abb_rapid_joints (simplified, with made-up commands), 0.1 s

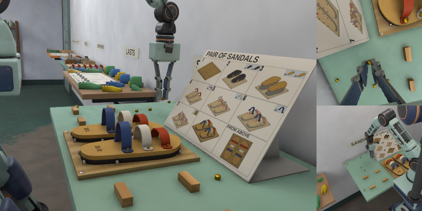R joints -15 43 -9 96 10 42 92, 555 80 94, 1 0 -100, -100 1 -1, 12. Torso joints 398. Base. Camera 123 -788 283, 42 88 -23, 91 -42 5
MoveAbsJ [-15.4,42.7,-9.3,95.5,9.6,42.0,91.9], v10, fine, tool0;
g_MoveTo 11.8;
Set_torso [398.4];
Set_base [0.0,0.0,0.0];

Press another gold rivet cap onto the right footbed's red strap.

MoveAbsJ [-12.8,36.9,-9.8,104.2,9.3,39.7,88.3], v400, fine, tool0;
g_MoveTo 0.0;
